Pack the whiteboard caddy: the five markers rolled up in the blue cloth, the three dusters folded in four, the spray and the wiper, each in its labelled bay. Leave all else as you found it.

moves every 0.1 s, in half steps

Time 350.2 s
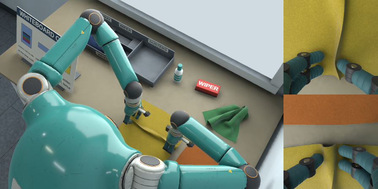C558 R545811380500600500440500420020t500481646i512519646m488518647e592744324 L501811414500600500440500420017t500517645i512483646m488483646e461710460

Rt500505500i500496500m500495500 Lt500495500i500504500m500504500
Rt500505500i500495500m500495500 L500504500t500496500i500504500m500504500
Rt500505500i500496500m500495500 Lt500496500i500504500
Rt500505500i500496500m500495500 Lt500496500i500504500m500503500
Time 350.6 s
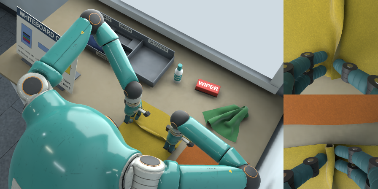C558 R545811381500600500440500420009t500486646i512513646m488513646e592744324 L501811414500600500440500420007t500512645i512488646m488487646e461710460

Rt500505500i500496501m500495500 Lt500496501i500504501m500503501
Rt500506500i500496501m500495500 Lt500496501i500504501m500503501
Rt500507499i500495500m500494500 Lt500496500i500504500m500504500
Rt500502499i500494500m500499500 Lt500494500i500505500m500505500
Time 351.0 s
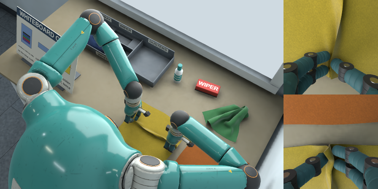C558 R545811381500600500440501420005t500488647i512510647m488511648e592744324 L501811414500600500440500420001t500508646i512491647m488490647e461710460

Ri500494499m500499499 Lt500499500i500506500m500505500
Ri500494500 Lm500505500
Ri500494500 Lt500499499i500502499m500507499
Ri500494500 Lm500507499
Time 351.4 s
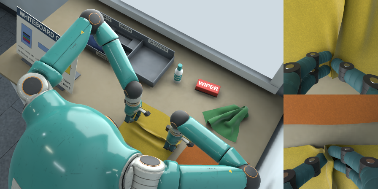C558 R545811381500600500440500420003t500487646i512504647m488511647e592744324 L501811414501600500440501420000t500509647i512493647m488493647e461710460

Rt500507497i500497498m500496498 Lm500507499
Rt500517492i500490494m500488495 Lt500492497i500506498m500505498
Rt500526486i500483490m500482491 Lt500482491i500514494m500512494
Rt500526485i500481490m500482492 Lt500474485i500521490m500519490
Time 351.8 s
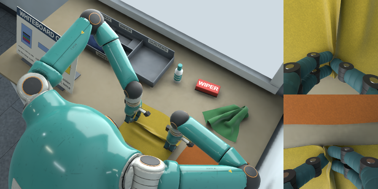C558 R545811381500600500440500420000t500490645i512504646m488507645e592744324 L501811414500600500440500420000t500508646i512495646m488495647e461710460

Rm500483492 Lt500473483i500521489m500520489
hold
Lt500474484
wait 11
R500500498 L498502501
R500496498 L498498501
R502490499 L498492501
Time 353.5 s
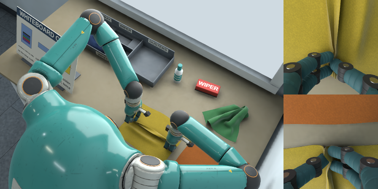C558 R545811381500600500440500420000t500491645i512504646m488505645e592744324 L501811414500600500440500420000t500507645i512496646m488496646e461710460

R502486500 L498486501
R502482500 L498482501
R502482499500502500500 L498482501
R502482499 L498484501
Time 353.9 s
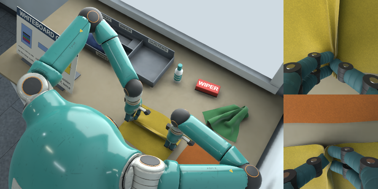C558 R545807381500600500440500420000t500491645i512504646m488505645e592742324 L501807414500600500440500420000t500507645i512496646m488496646e460707460

R502484499 L500484500
R502486499 L500486500
R502490499 L498492501
R500494500 L498496501
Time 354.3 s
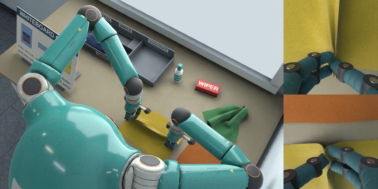C558 R545804381500600500440500420000t500491645i512504646m488505645e592740324 L501804414500600500440500420000t500507645i512496646m488496646e459706460

hold
hold
hold
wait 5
R502488499498500501500 L500488502500500502500
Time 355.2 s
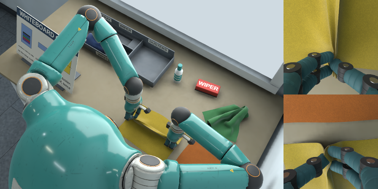C558 R545804381500600500440500420000t500491645i512504646m488505645e592740325 L501804414500600500440500420000t500507645i512496646m488496646e459705460

R504472501 L500474502497502503500
R504458501495500503500 L500460502495500505500
R502450499493500504500 L498452501495500505500e481468502
R504446501493500504500 L499446504493500504500
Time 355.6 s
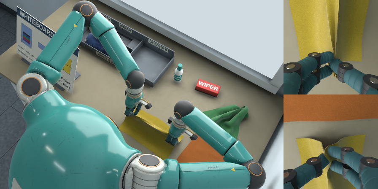C558 R545795381497600496440495420000t500491645i512504646m488505645e593736325 L501794414497600496440495420000t500507645i512496646m488496646e456701461

R504444499492500506500 L500444502492500506500
R501442496490500508500 L496444499489500510500
R499440494485500509500 L493444496487500511500
R493452486483500510500 L488454489485500513500
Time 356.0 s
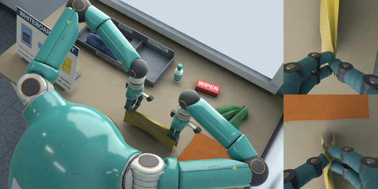C558 R544782380491599488441485421000t500491645i512504646m488505645e593730327 L500782413491599487441485421000t500507645i512496646m488496646e451697462

R488468481483500512500 L483468484485500513500
R484486473485500511500 L479488476486500513500
R481498469485500509500 L476500471487502511500e503508503
R481504469488500507500 L476506471490502508500e504506501
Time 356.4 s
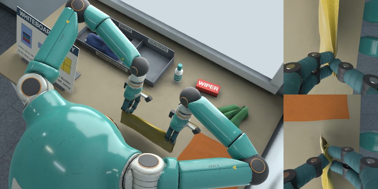C558 R540780374483596478442472423000t500491645i512504646m488505645e593729328 L496780407484596478442472423000t500507645i512496646m488496646e451698462

R485506476492500506500 L481506479494500507500
R493504486 L486504488497500505500
hold
hold
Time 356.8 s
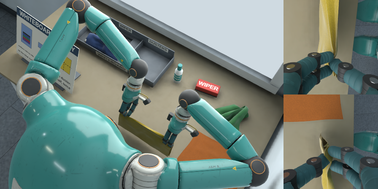C558 R538781372481595476443469424000t500491645i512504646m488505645e593730327 L494781404482595475443469424000t500507645i512496646m488496646e451698462

hold
hold
hold
hold
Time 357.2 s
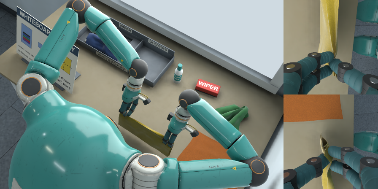C558 R538781372481595476443469424000t500491645i512504646m488505645e593730327 L494781404482595475443469424000t500507645i512496646m488496646e451698463

hold
hold
hold
hold
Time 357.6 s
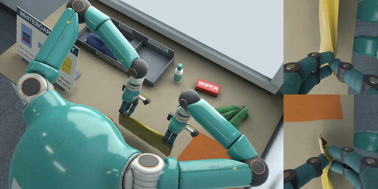C558 R538781372481595476443469424000t500491645i512504646m488505645e593730327 L494781404482595475443469424000t500507645i512496646m488496646e451698463

hold
hold
R502506499498500500500 L498508501500500502500
R502512499 L498514501498500501500
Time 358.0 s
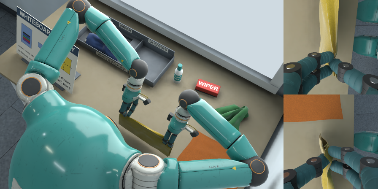C558 R538782372481595475443469424000t500491645i512504646m488505645e593730327 L494782404481595475443469424000t500507645i512496646m488496646e451699463

R502518499496500501500 L499520504497500503500
R504522501495500503500 L501524506497500503500
R509524506495500503500 L502524509495500505500
R512522511493500504500 L507522514495500505500
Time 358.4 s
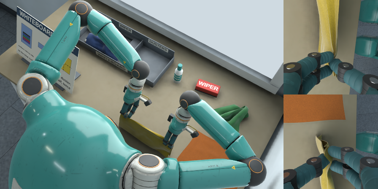C558 R539786373479594472444465425000t500491645i512504646m488505645e593733328 L495786406479593471444465425000t500507645i512496646m488496646e452703464

R516518518493500504500e499508514 L513520522495502505500
R522518526493500504500 L518520529492502506500
R526518529493500504500 L521518532492500506500
R526520529493500504500 L521520532492500506500
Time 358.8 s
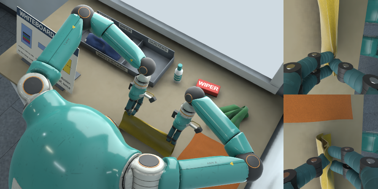C558 R543790378475591467446459427000t500491645i512504646m488505645e592736332 L500790412475591466446458427000t500507645i512496646m488496646e453709465

R524520527493500504500 L520522530492500506500e511522499
R521522524490500506500 L518524527492500506500e513522497
R521524524490500506500 L518526527492502506500e515532498
R521526524491500504500 L516528527492502506500
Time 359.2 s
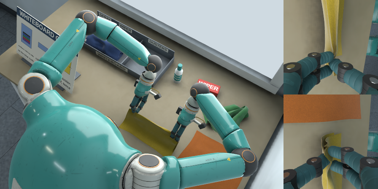C558 R548795384470587461448451430000t500491645i512504646m488505645e591740337 L504795417471587461448451430000t500507645i512496646m488496646e456715464

R521524524491500504500 L517526525492500506500
R519524523492500506500 L517526525492500506500
R519526521492500506500 L515526524492500506500
R518524521490500506500e491502529 L515526524492500506500
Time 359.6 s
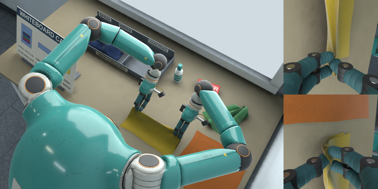C558 R551801389466583456450444433000t500491644i512504646m488505645e589745343 L507801422467583455450444433000t500507645i512496646m488496646e459723463

R518522521493500504500e492490531 L515524522492500506500
R518520521495500503500e491496527 L513522522495502505500
R516520518495500503500 L514522520495502505500
R517520516493500502500 L514522520495500505500
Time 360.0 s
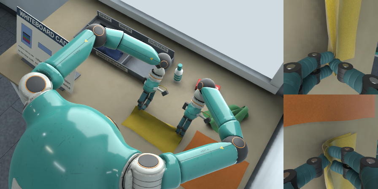C558 R555805393463580452452440436000t500492644i512504646m488505645e586744350 L511805426463579451453439437000t500507645i512496646m488496646e463729460

R517520516493500502500 L514520520495500503500
R514516518495500503500e489500526 L512518519495500503500
R513512514498500501500e492492523 L509516515497500503500
R510508509498500501500e494494517 L506510510
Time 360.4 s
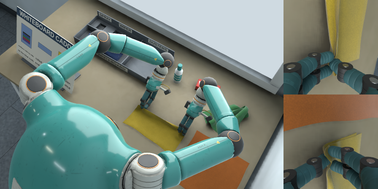C558 R557809397461577449454436438000t500492644i512504646m488505645e584745355 L513809430462577449454436438000t500507645i512496646m488496646e467734457

R505504503e498496510 L503506505500502502500
R502502500
L498502501500500500500
hold
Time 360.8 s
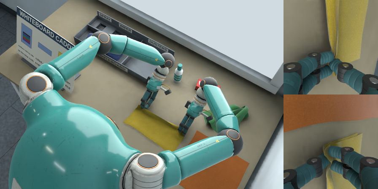C558 R557809397461577449454436439000t500492644i512504646m488505645e584745356 L513809430461577448454436439000t500507645i512496646m488496646e467735457

hold
R502498500 L499498504t500475485i500519490m500519490
R504496501t500516491i500488493m500491495 L499496504t500483490i500512493m500512493
Rt500503498i500501498m500502500 Lt500498497i500498498m500499498
Rt500493501i500511500m500509502 Lt500509500i500489500m500490500
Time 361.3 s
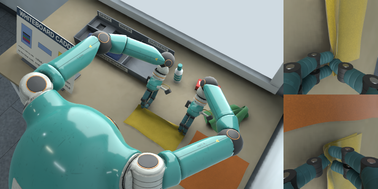C558 R558809397461577449454436438000t500492644i512505646m488507645e584745356 L513809430462577448454436439000t500507645i512495646m488495646e467735457

Rt500491501i500512501m500510502 L500500502t500511501i500488501m500489501
Rt500490502i500511502m500510502 Lt500511501i500489501m500489501
Rt500495501i500505501m500504501 Lt500505501i500495501m500495501
Rt500499500i500501500m500501500 Lt500501500i500499500m500499500
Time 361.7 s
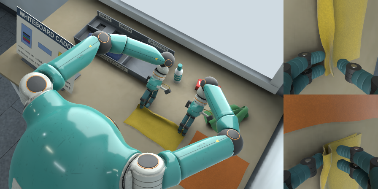C558 R558809397461577449454436439017t500483645i512517647m488516647e584745356 L513809430461577449454436439017t500517645i512484646m488484647e467735457

Lt500499500
Li500501500
hold
hold
R498498500
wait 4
R503500505 L503500505
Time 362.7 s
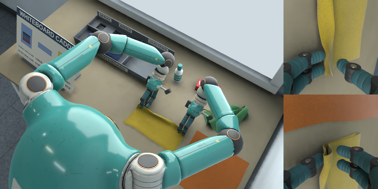C558 R558808397461577449454436439017t500483645i512517647m488516647e584745356 L513809430461577449454436439016t500517645i512484646m488484647e467735457

R508500510 L508500510
R511500515 L511500515
R510498517 L511498515
R509494513503502497500 L510496511504498499500
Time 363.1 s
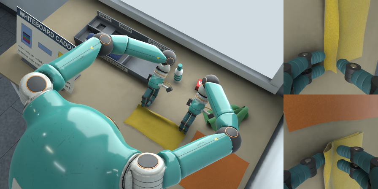C558 R560808400461577449454436439017t500483645i512517647m488516647e582745359 L515808433461577448454436439016t500517645i512484646m488484647e469736455

R506490508506504491500 L506490508511496497500
R506480501512506484500 L505478503518494492500
R506470499517508480500 L506468499523492489500
R505468497514508483500 L505468497521492491500
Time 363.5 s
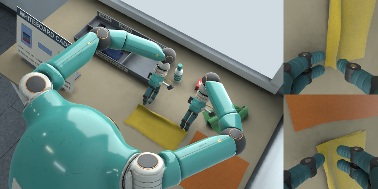C558 R561804401468585457445447436017t500483645i512517647m488516647e586740354 L517804434468584457454447429016t500517645i512484646m488484647e466728458

R503474497511506488500 L503474497514494493500
R500486498 L502486499507498496500
R500496500 L502496500502500499500
R500500502500500500500
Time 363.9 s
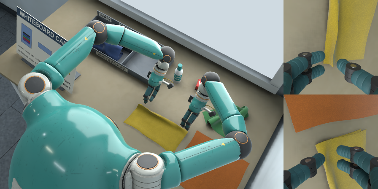C558 R562801401471588463440453435017t500483645i512517647m488516647e587737351 L518801434472588463454453424016t500517645i512484646m488484647e465724460

L500500500
R500498500t500496500i500504500m500504500 L500498498500498500500t500504500i500496500m500496500e502492499
R501494496499506496500t500491500i500509500m500509500 L501494494502494500500t500509500i500491500m500491500
R500490492499514494500 L504490491506488499500i500491500
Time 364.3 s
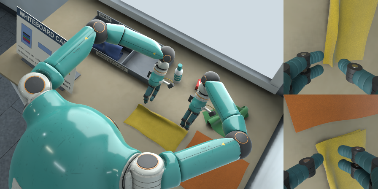C558 R562800400472589463439454436024t500479645i512520647m488520647e588737350 L518800434472588463456454423023t500521645i512481646m488480647e465722459

R499486487500522490500 L512484486512478501500
R498480483499526487500e511476474 L514480483514472501500
R498478481499528485500t500499500e511472474 L515480481516470502500
R496480483499530485500 L513480482516470500500
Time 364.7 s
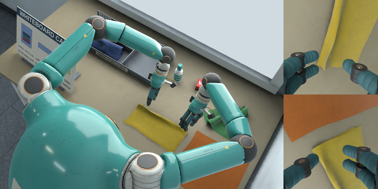C558 R561796397474591468424460449034t500474645i512525647m488525647e590732345 L521796430478592467472462412034t500526645i512475647m488475647e465716459

R497482481499530487500 L513482481516470500500
R496482483499530487500 L513480481516470502500
R494484482499530485500 L513484481516470502500
R494486482499530485500 L513486482516470502500
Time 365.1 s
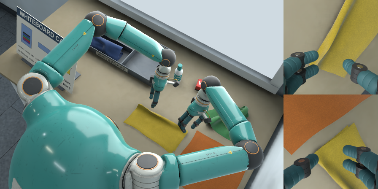C558 R560793393477594473410469469035t500474645i512525647m488525647e592729339 L524793426484595475494474404034t500526645i512474647m488475647e466709457

R494488482499528485500 L513488482514470501500
R494490482499528485500 L513490482515472499500
R492492482499530487500 L513494482516470500500e519466474
R492496482499530487500 L511496482516470502500
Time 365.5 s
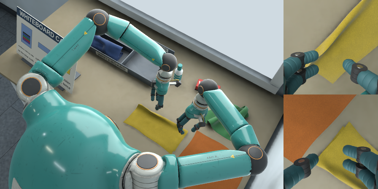C558 R559790389482596477403479490035t500474645i512525647m488525647e593725334 L527791423489598483516485402034t500526645i512474647m488475647e469702453

R492500482497530489500 L511498482512470501500
R490500481496530491500 L511502482509468498500
R490500481498532491500 L510500484509468496500
R490500481498532491500 L510498484509468498500
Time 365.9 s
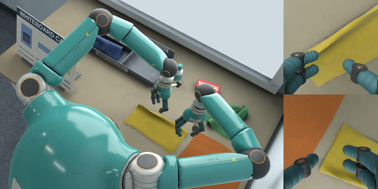C558 R557790385484597480402487514035t500474645i512525647m488525647e593724330 L529790419493599489539492408034t500526645i512474647m488475647e472698448

R490500481498532493500 L510500484509466498500
R490500481498532493500e499486485 L510502486509466498500
R488500481498532491500 L510500484507468498500
R488498481498530491500 L508498485507468498500
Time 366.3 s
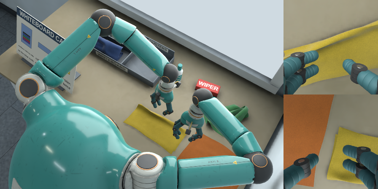C558 R554790381486597482408493538035t500474645i512525647m488525647e593721326 L532790415497600494561497421034t500526645i512474647m488475647e475694443

R486500480498530493500 L508500485509468496500
R486500480498530493500 L508500485509470496500
R490500483498524493500 L507500487507474498500
R493500488499518496500 L504500491504480499500e510486476
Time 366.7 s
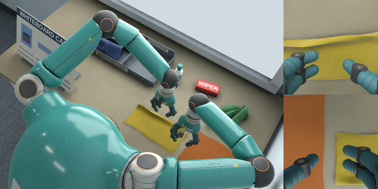C558 R552790377487598483418499557035t500474645i512525647m488525647e593720323 L534790412500600499577500437034t500526645i512474647m488475647e477690438

R497500495500510498500
hold
L502498500500500500500
hold
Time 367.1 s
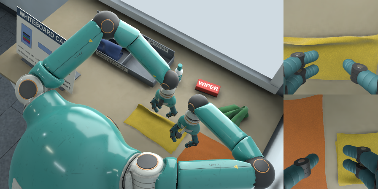C558 R551790376488598484420500560035t500474645i512525647m488525647e593721322 L534790412500600500580500440034t500526645i512474647m488475647e478689436

L500502498
L497512495
L494526492
L490542491
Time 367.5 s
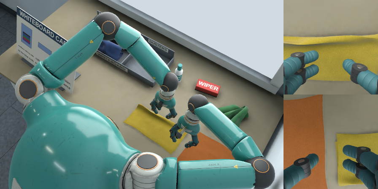C558 R551790376487598484420500560035t500474645i512525647m488525647e593721322 L533793411500600500580500440034t500526645i512474647m488475647e479690435

L488550491
L492548492
L495540497
L500534502
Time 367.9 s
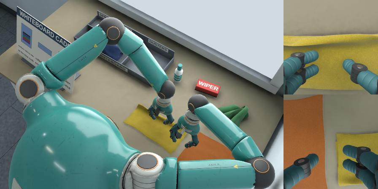C558 R551790376487598484420500560035t500474645i512525647m488525647e593721322 L531803410500600500580500440034t500526645i512474647m488475647e482696435

L505528505
L508524510
L511520515
L509518513
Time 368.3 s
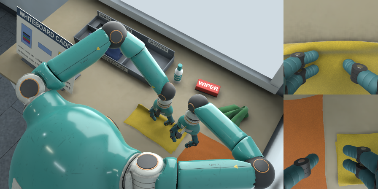C558 R551790376487598484420500560035t500474645i512525647m488525647e593721322 L533809412500600500580500440034t500526645i512474647m488475647e483701435

L506514508
L503510503
L501506502
L500506502t500501500
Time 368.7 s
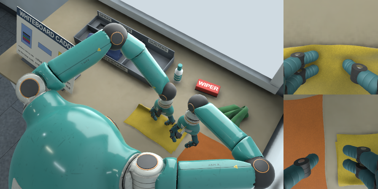C558 R551790376488598484420500560035t500474645i512525647m488525647e593721322 L534811413500600500580500440034t500526645i512475646m488475646e484702436

hold
R500500500 Lm500499500
hold
Lt500497500i500503500m500503500
Lt500496500i500504500m500504500
hold
Lt500496501i500504501m500504501
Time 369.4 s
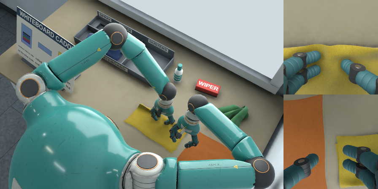C558 R551790376487598484420500560035t500474645i512525647m488525647e593721322 L534811413500600500580500440028t500523645i512478646m488478646e484702436

Lt500496501i500504501m500504501
Lt500496500i500504500m500504500
Lt500495500i500505500m500505500
Lt500495500i500505500m500505500
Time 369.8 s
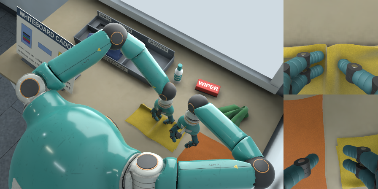C558 R551790376487598484420500560035t500474645i512525647m488525647e593721322 L534811413500600500580500440018t500518645i512483646m488483647e484702436

Lt500495500i500505500m500505500
Lt500495500i500505500m500505500
Lt500495500i500505500m500505500
Lt500496500i500504500m500505500
